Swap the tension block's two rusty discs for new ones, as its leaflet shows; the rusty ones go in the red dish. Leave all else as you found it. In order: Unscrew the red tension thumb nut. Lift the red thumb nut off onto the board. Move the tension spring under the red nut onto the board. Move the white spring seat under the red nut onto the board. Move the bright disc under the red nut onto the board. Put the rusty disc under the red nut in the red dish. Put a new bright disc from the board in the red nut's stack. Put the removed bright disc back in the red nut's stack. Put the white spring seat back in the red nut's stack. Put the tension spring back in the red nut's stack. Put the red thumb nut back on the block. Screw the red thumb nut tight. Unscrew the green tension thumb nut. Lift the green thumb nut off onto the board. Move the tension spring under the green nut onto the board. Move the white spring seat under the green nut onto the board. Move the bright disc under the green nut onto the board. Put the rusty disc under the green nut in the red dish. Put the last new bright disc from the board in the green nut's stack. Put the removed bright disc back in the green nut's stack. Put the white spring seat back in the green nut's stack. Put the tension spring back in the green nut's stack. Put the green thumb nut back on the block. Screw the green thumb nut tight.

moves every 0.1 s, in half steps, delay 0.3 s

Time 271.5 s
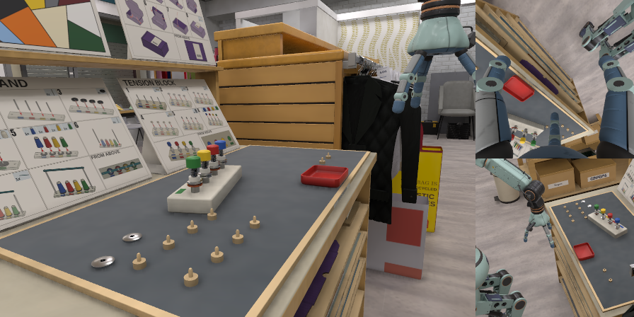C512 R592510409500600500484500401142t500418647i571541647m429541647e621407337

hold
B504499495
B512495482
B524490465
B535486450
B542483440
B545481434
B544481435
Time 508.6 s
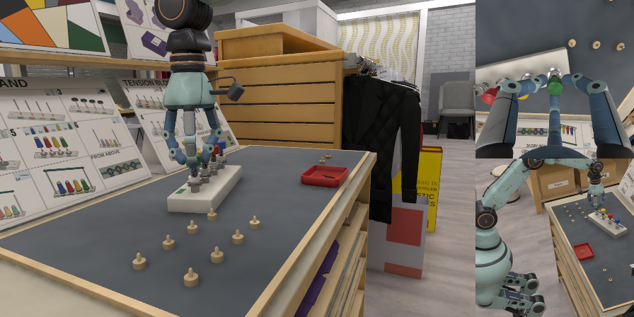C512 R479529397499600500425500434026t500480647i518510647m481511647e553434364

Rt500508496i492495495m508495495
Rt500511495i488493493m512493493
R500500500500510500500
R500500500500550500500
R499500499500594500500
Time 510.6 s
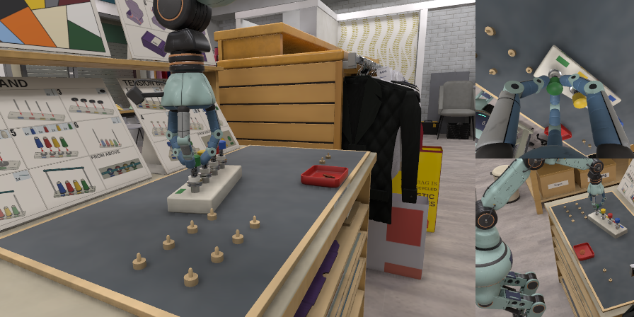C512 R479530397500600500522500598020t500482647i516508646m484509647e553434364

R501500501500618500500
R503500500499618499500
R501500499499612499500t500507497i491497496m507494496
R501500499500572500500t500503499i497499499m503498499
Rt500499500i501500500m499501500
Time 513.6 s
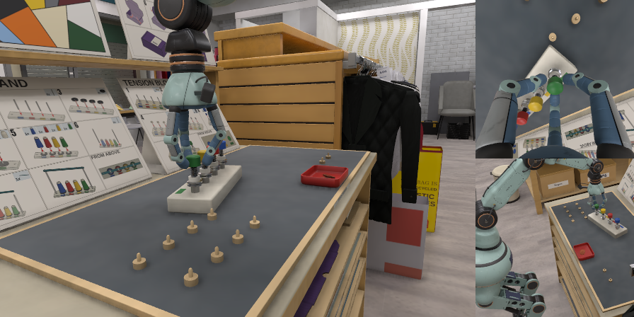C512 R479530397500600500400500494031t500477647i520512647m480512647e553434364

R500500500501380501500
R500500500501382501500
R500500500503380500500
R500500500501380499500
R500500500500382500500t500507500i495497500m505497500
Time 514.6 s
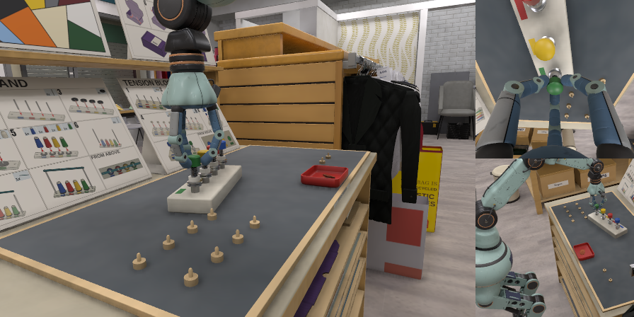C512 R479530397500600500565500424023t500481648i517510647m483510647e553435364

Rt500512494i489494494m514494493
R500500500500510500500t500510496i491495496m511495495
R500500500500550500500t500511496i490495495m512494495
R501500499500594500500i489494494m512493494
R501500499500616500500t500509496i489496495m510492495
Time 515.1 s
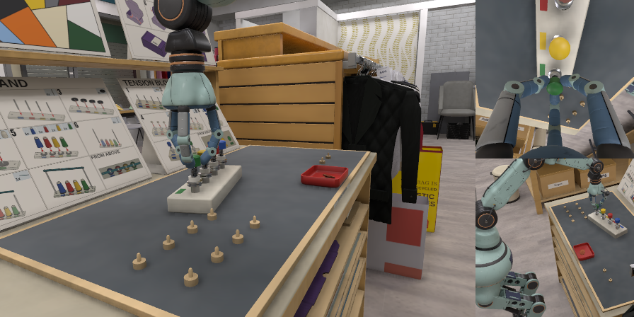C512 R479530397500600500579500439021t500482647i516509647m484509647e553434364

R501500499499620499500t500510495i488495494m511492494
R500500500499618499500
R500500500500618500500
R499500499500618500500
R499500499499620501500
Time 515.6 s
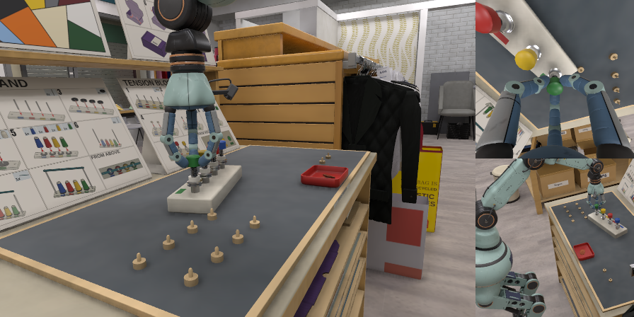C512 R479530397500600500500500400020t500482647i516508646m484509647e553434364

R500500500499622501500
R500500500499620499500
R499500501499620499500
R499500501500620500500i488496495m511491495
R499500501500620500500
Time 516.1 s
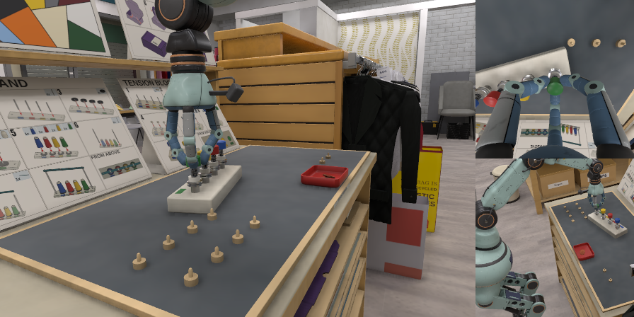C512 R479530397499600500410500456020t500483647i516508646m484510647e553434364

R499500501499618501500
R499500501499618501500
R499500501500618500500
R500500503500618500500
R501500501500620500500
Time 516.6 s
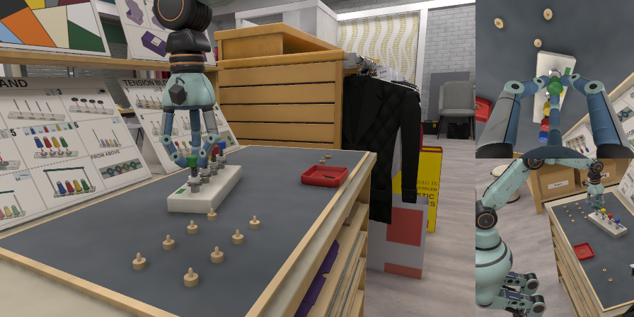C512 R479530397500600500422500563020t500482647i516508647m484509647e553434364

R501500501499620501500
R501500501499618501500
R501500501499618499500
R501500501499620499500i487497495m511491494
R501500501500620500500
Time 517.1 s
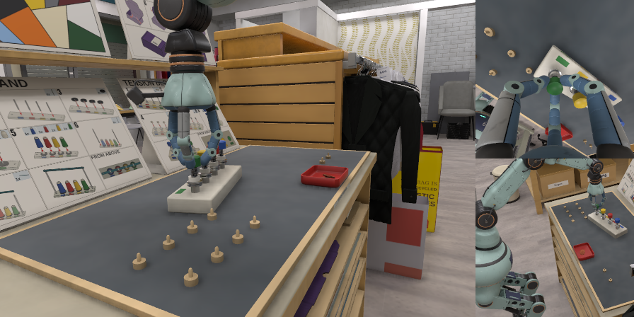C512 R479530397499600500522500597020t500482647i516508647m484509647e553434364

R501500501500618500500
R500500500500620500500
R501500499500612500500t500508497i491497496m509494495
R501500499500570500500t500503499i497499499m503498499
Rt500499500i501500500m499500500
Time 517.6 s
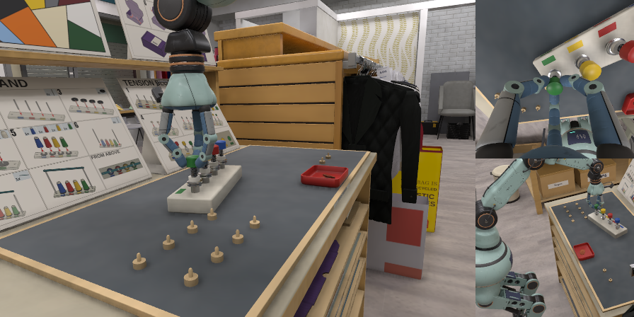C512 R479530397500600500597500522020t500482647i516509647m483509647e553434364

R500500500500504500500t500497500i503502500m497501500
Rt500495500i504503500m496502500
R500500500t500496499m496503499
Rm498502500
Rm500501500
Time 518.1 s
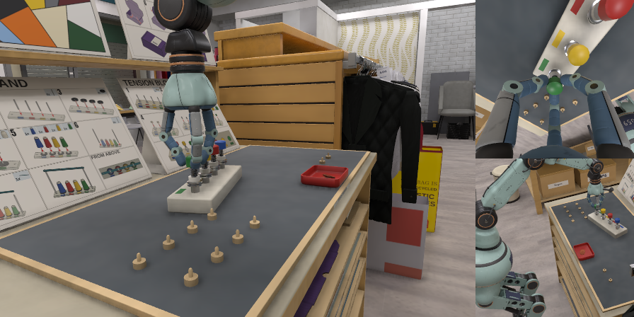C512 R479530397500600500598500480025t500479647i518510647m481510647e553434364

hold
Rt500501500
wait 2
R500500500500450500500
R500500500500400500500
R500500500500382500500
R500500500500382500500
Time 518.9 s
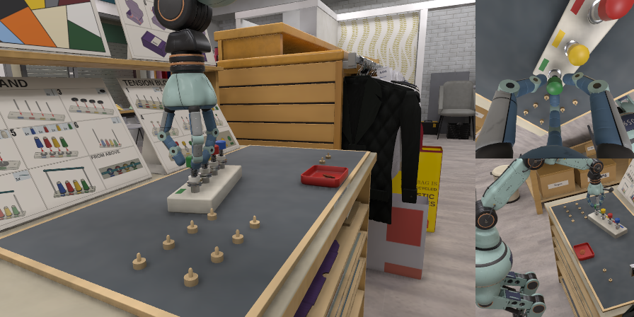C512 R479530397500600500599501485031t500477646i521512647m480512647e553434364

R500500500500382500500
R500500500501382501500
R500500500501382501500
R500500500500382500500
R500500500500382500500
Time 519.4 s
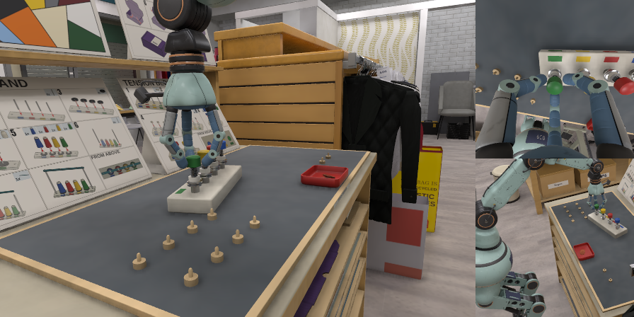C512 R479530397500600500558500581031t500477646i521512647m480512647e553435364

R500500500500380500500
R500500500501380501500
R500500500501380501500
R500500500501382499500
R500500500501382499500
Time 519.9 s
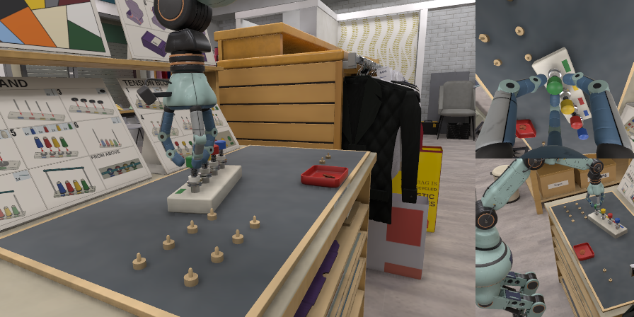C512 R479530397500600500452500588031t500477646i521512647m480512647e553434364

R500500500500380500500
R500500500500382500500
R500500500500382500500
R500500500501380501500
R500500500501378501500
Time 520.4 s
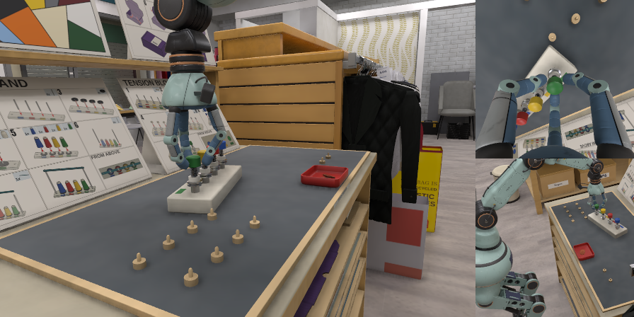C512 R479530397500600500400500495031t500477646i521512647m480512647e553434364

R500500500501382499500
R500500500501382499500
R500502500501382501500
R500500500501382501500
R500500500500380500500t500505500i495497500m505497500
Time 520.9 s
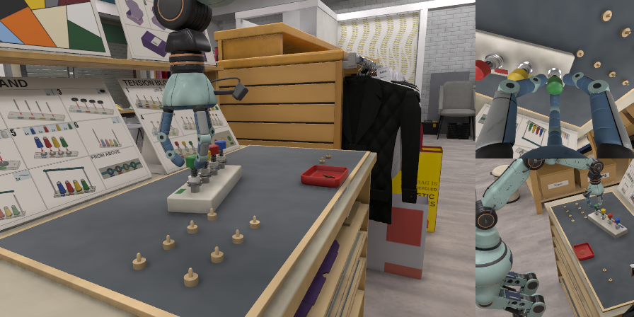C512 R479530397500600500461500408031t500477646i521512647m480512647e553434364

R500500500500382500500
R500500500501390501500t500505500i495497499m505497499
R500500500501432501500t500499500i494497499m505497499
R500500500500474500500t500503499i496498498m505498498
Rt500506497i493496496m509496496
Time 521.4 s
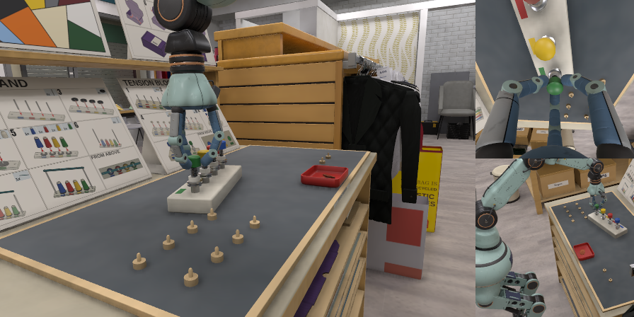C512 R479530397500600500565500424024t500480647i517510647m483510647e553435364

R500500500t500510496i489493494m512495494
R500500500500510500500m513495494
R500498500500550500500
R500498500500594500500
R501500499500614500500t500508497i489495495m510494495
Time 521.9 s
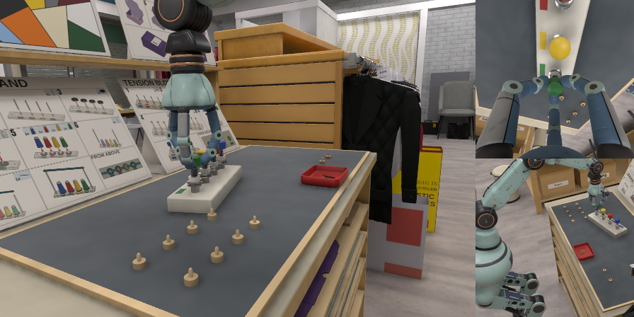C512 R479530397499600500579500439021t500481646i516509647m484508647e553434364

R501498499499620499500t500508496i488495494m510493494
R500498500499622499500
R500500500500618500500t500509496
R500498500500618500500
R500498500497618500500
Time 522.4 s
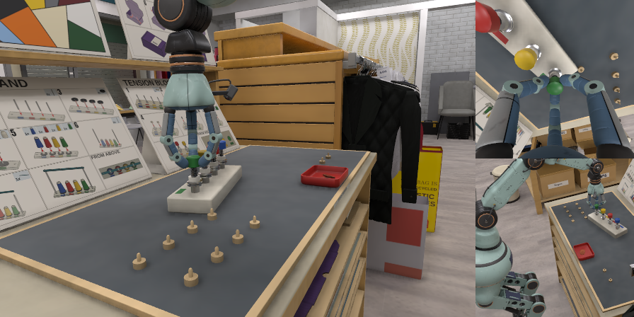C512 R479530397500600500499500400021t500481646i517508647m484509647e553434364

R500498500497620500500
R500498500500618500500
R500498500500620500500
R500498500500620500500i487496495m510493495
R500498500500618500500
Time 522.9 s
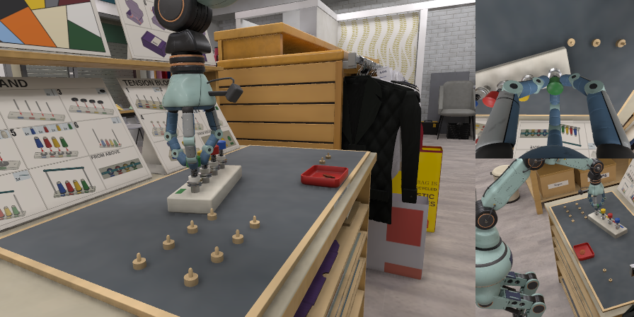C512 R479530397500600500410500457021t500481646i517508646m485509646e553435364

R500498500499620501500
R500500500499620501500
R499500501499618499500
R499498501499620499500
R500498500500618500500
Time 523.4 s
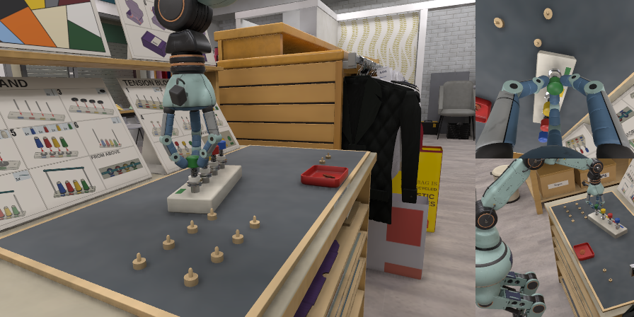C512 R479530397499600500422499562021t500481646i516509647m484509647e553434364

R501500501500620500500
R501500501500620500500
R501500501500620500500
R500500500500618500500
R500498500500620500500
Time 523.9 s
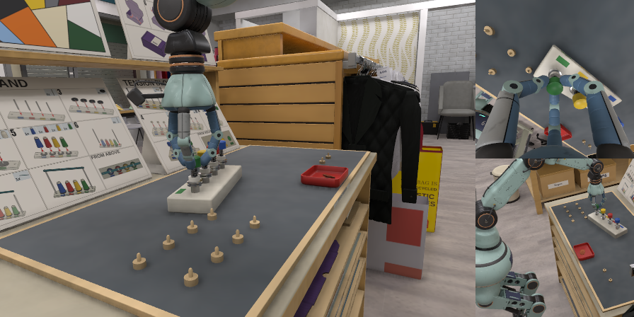C512 R479530397500600500522500597021t500481646i516509647m484508647e553435364

R501500501500620500500
R501500501499622501500
R500498500499610501500t500507497i491496496m508495496
R500498500499570499500t500502499i497499499m503498499
Rt500499500i501501500m499501500
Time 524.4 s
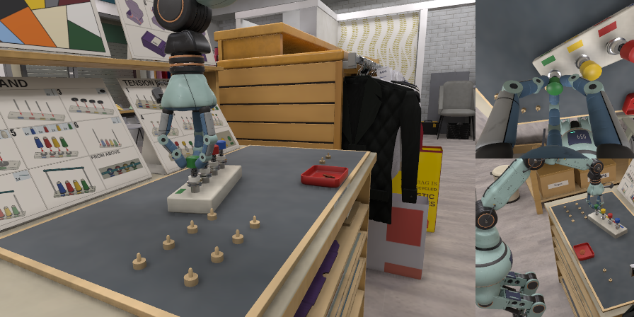C512 R479530397500600500597500522021t500481646i516509647m484508647e553435364

Rt500497500i503502500m497502500
Rt500496500i503502500
Rm498501500
Rt500499500i502501500m498501500
Rm499501500
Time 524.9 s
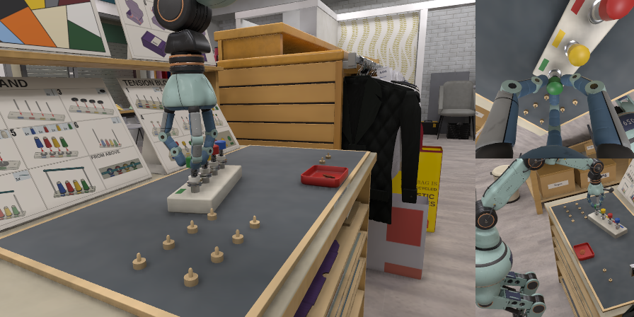C512 R479530397500600500598500480026t500479646i518510647m481510647e553435364

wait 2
R500500500501450501500
R500500500501402501500
R500500500500384500500
R500500500500380500500
R500500500501380501500
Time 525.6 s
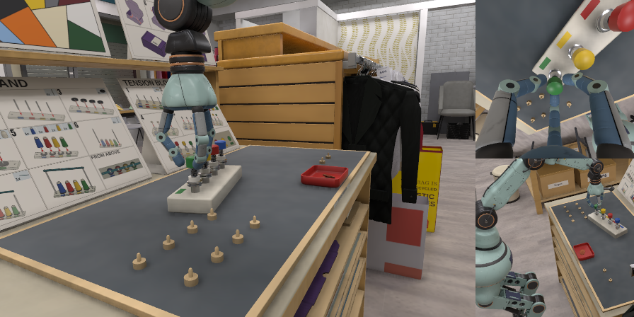C512 R479530397499600500600501506030t500477646i520511647m480511647e553434364

R500500500501382501500
R500500500500382500500
R500500500501380499500
R500500500500380500500
R500500500500382500500
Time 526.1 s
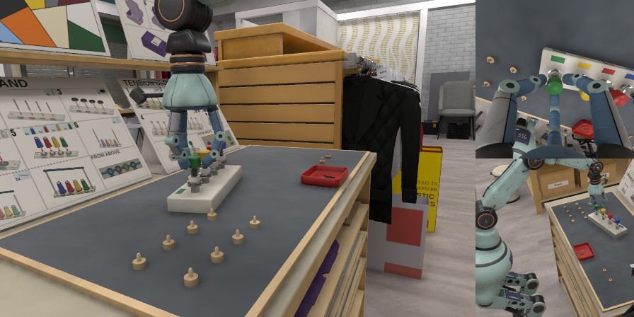C512 R479530397499600500539500592030t500477646i520511647m480511647e553434364

R501500501501382501500
R500500500501380501500
R500500500500380500500
R500500500501382499500
R500500500501382499500
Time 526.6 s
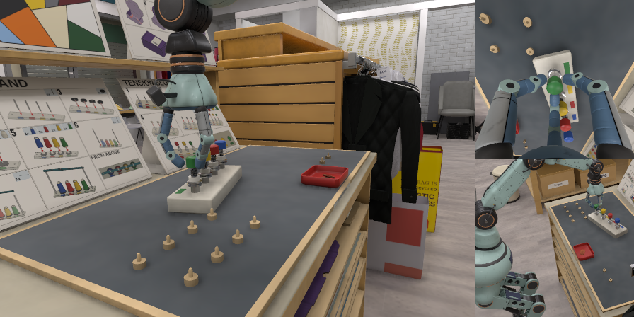C512 R479530397499600500434499575030t500477646i520511647m480511647e553434364

R500500500500380500500
R500500500500380500500
R500500500501382501500
R500500500501380501500
R500500500500380500500
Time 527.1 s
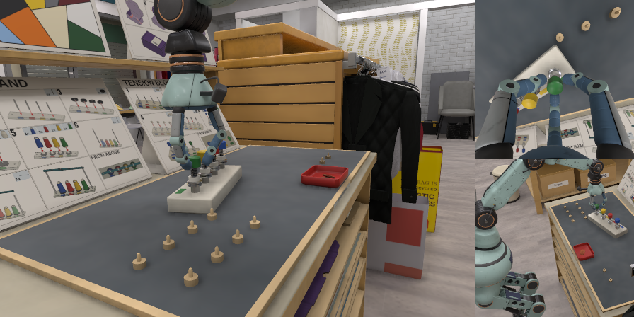C512 R479530397500600500404500473030t500477646i520511647m480511647e553435364

R500500500501382499500
R500500500501382501500
R500500500501380501500
R500500500500380500500t500505500i495497500m505498500
R500500500501382499500
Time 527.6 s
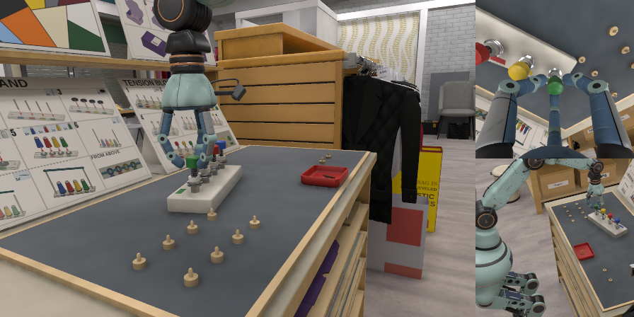C512 R479530397500600500483500402030t500477646i520511647m480511647e553435364

R500500500501390501500t500505500i494497499m505497499
R500500500501430501500t500499500i494497499m501499499
R500500500500474500500t500503499i495497498m505498498
Rt500507497i492495496m510496496
hold
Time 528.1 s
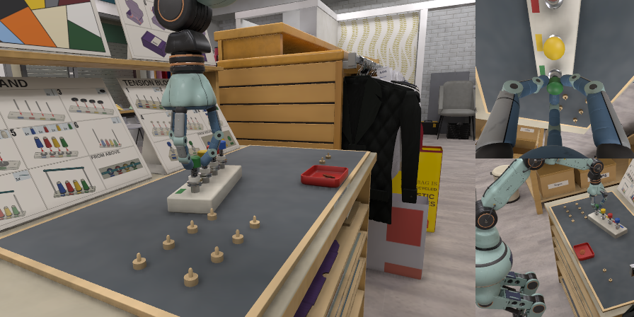C512 R479530397499600500577500436023t500481647i517510647m482509647e553434364

R500500500500508500500i492494495m510497496
R500500500500550500500
R500500500500596500500
R501500499500614500500
R501500499499618499500t500507497i489495495m509494496
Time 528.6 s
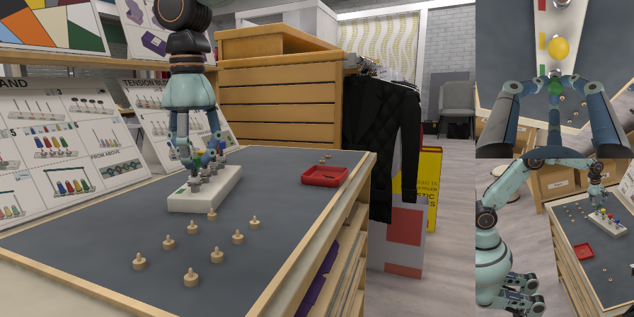C512 R479530397500600500575500434021t500481647i516509647m483509647e553435364

R500500500499620499500t500508496i488495494m510494495
R500500500500620500500t500509496i487495494m511494495
R500500500500620500500
R500500500499618501500m510493495
R500500500499618501500
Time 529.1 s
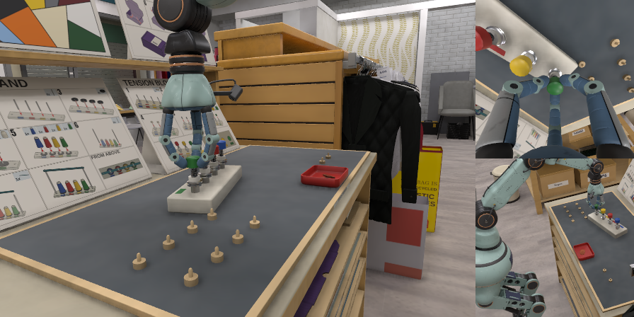C512 R479530397500600500478500403021t500482646i517508647m484510647e553435364

R500500500499620499500
R500500500499620499500
R500500500500618500500
R500500500500620500500
R500500500499620501500
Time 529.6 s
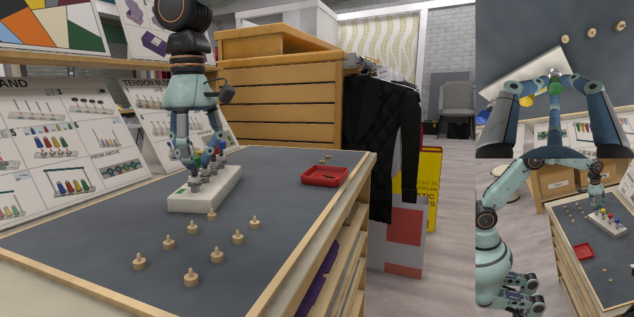C512 R479530397500600500402500478021t500482646i517508647m484509646e553435364

R499500501499620501500
R499500501499620499500
R499500501499620499500
R500500500500618500500
R500500500500620500500
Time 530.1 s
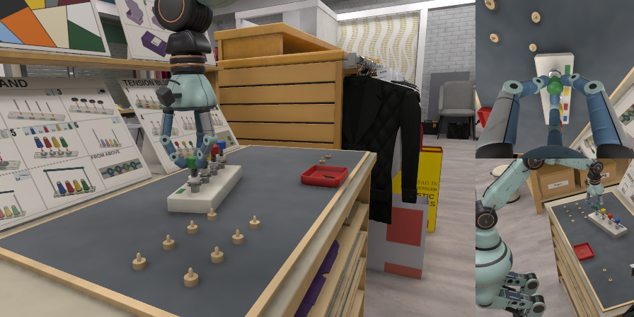C512 R479530397500600500438500578021t500481646i516508647m484509646e553434364

R500500500500618500500
R501500501500620500500
R501500501500618500500
R500500500500620500500t500506498i489502496m505492497
R500500500500618500500t500507497i486506496m504488496
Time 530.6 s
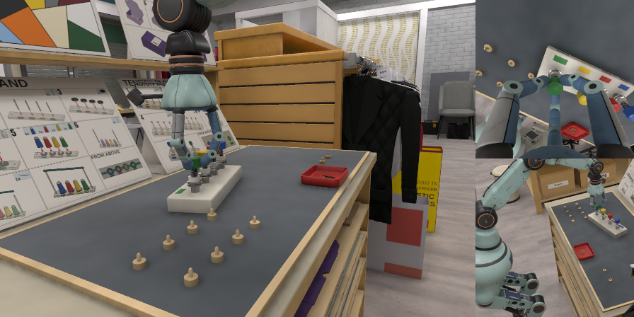C512 R479530397500600500543500590021t500482646i517507647m485510646e553435364

R501500501500620500500i485506496m504485496
R501500499500612500500t500508496i485503495m507486494
R502500496500572500500
R500500497500526500500i487503495
hold
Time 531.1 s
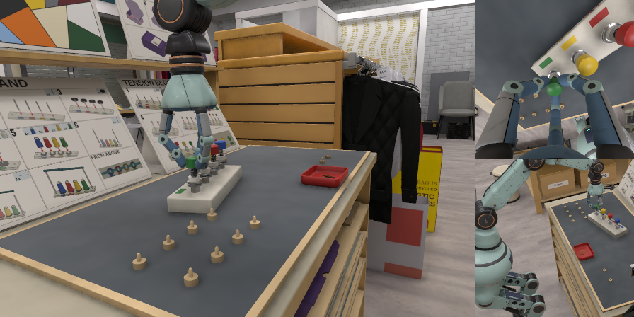C512 R479530398500600500600500502020t500482646i515505646m484511647e553435364

hold
Rt500504498i494500498m505494497
Rt500499500i500500501m501500500
Rt500498500i502501500m498501500
Rt500496500i503503500m496501500
Rt500496500i503504499m495501500
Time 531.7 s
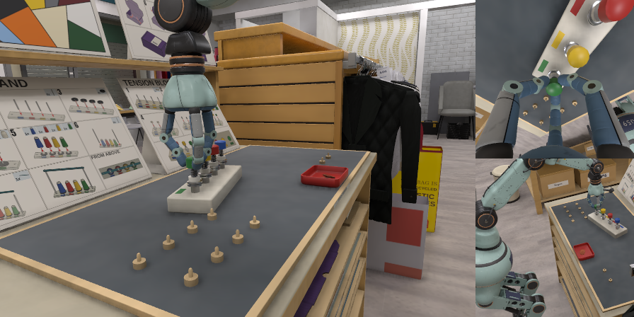C512 R479530398500600500598500480021t500482646i516505646m484512647e553435364

Rt500498500m497501500
hold
Rt500499500i502502500
R500490500i501503501m500499500
R500474500
R501456499t500488501i510508501m490505500
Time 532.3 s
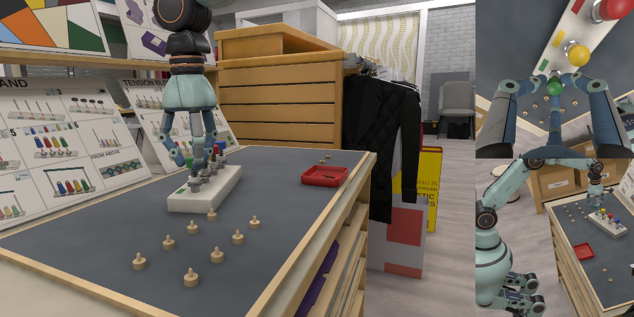C512 R479530397500600500598500481030t500477646i520508646m479513647e553435364

R501438499t500476501i520513500m479511500
R514432495t500467500i529517500m471516500
R533434486t500463499i532519499m467519499
R555444476t500466500i529517500m471517500
R569456468t500480500i522513499m478513499
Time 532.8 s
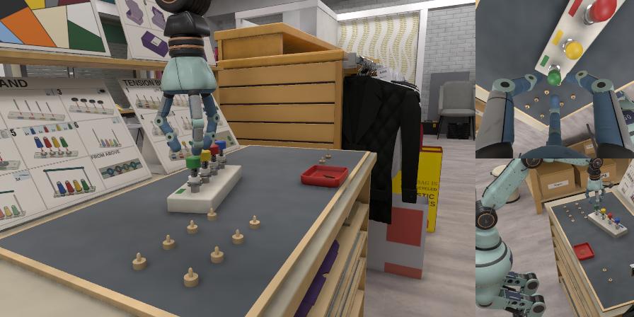C512 R479521397500600501598500481053t500465647i530517647m471517647e555431363

R575466466t500491500
R575472466t500494499
R563480471t500496499
R543486482499500499500t500499499
R524492491t500501500
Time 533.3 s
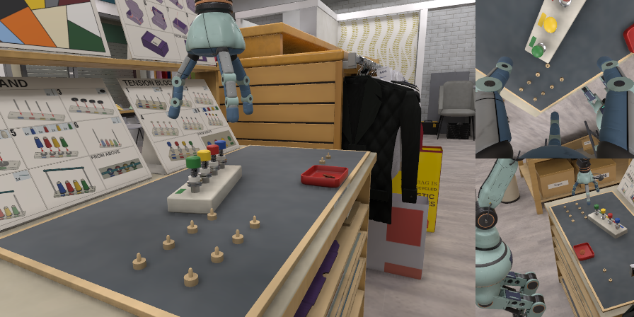C512 R494507390499600501598501481142t500421647i570540647m430541647e570417356

hold
R501500499
hold
hold
hold
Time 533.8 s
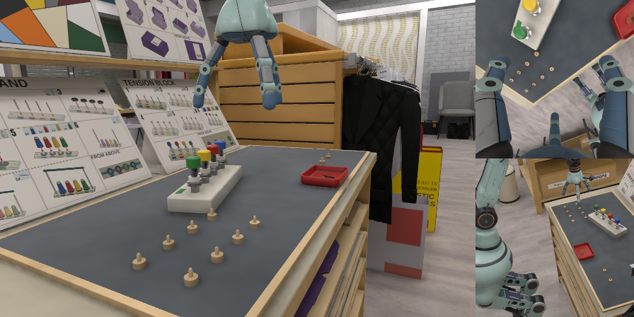C512 R504504386499600500598501481142t500418647i571541647m429541647e579410352

hold
hold
hold
hold
hold
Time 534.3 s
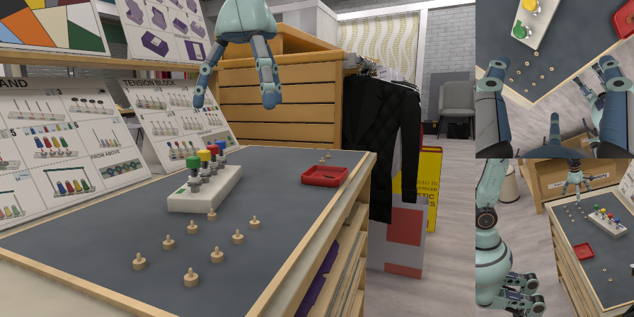C512 R504504385500600500598500481142t500418647i571541647m429541647e579410352

hold
hold
hold
hold
hold
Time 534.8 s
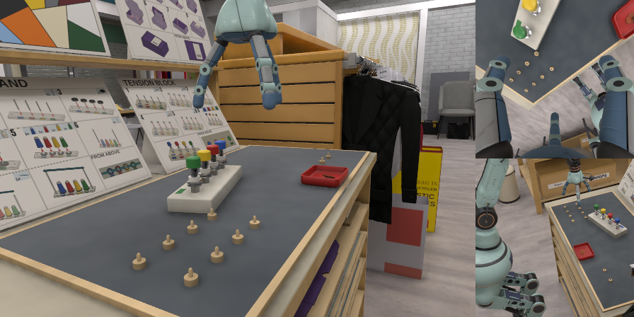C512 R504504385500600500598500481142t500418647i571541647m429541647e579410352

done
